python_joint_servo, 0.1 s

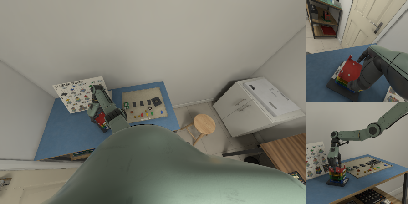R joints -27 42 42 36 -99 -96, 529 358 123, -13 -9 -99, -60 80 0, 55, tips 19 6 148, 19 106 149, 8 52 89, -13 48 79. Torso joints 826. Base. Camera 98 -14 941, 52 -11 -85, -20 -98 0
arm.servo_j([-0.475, 0.741, 0.734, 0.620, -1.720, -1.669])
arm.gripper.move(0.055)
arm.move_thumb(0.019, 0.006, 0.148)
arm.move_index(0.019, 0.106, 0.149)
arm.move_middle(0.008, 0.052, 0.089)
arm.move_ring(-0.013, 0.048, 0.079)
torso.move(0.826)
base.move(0.000, 0.000, 0.000)

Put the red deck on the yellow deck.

arm.gripper.move(0.052)
arm.move_thumb(0.019, 0.008, 0.149)
arm.move_index(0.019, 0.105, 0.149)
